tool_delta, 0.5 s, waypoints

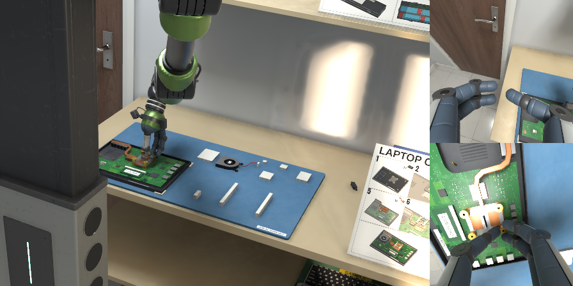R -124 956 1692, 4 100 5, 49 -6 87, 1, tips 0 -10 145, 12 10 146, -12 7 145. L -410 707 1784, 16 68 71, 97 2 -24, 12, tips 0 15 129, 12 -14 130, -12 -14 131. Base. Camera 1854, 3 47 88, 100 -7 0

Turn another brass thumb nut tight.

R504503499501492645499t500506497i500497499m500498499 L500500500t500499500i500500500m500501500 B500500500
